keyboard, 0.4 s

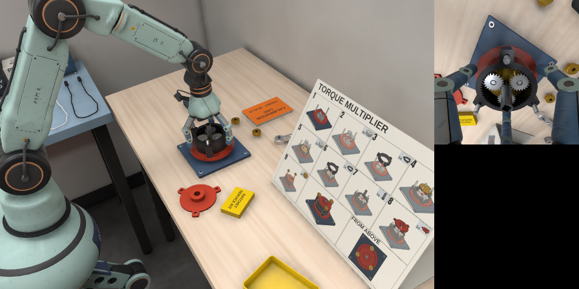R -120 726 963, 1 100 0, 89 -1 45, 112, tips 0 -64 147, 55 32 147, -55 32 147. Base. Camera 791, -8 62 78, 99 14 0

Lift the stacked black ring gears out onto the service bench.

> a1 f10 w1
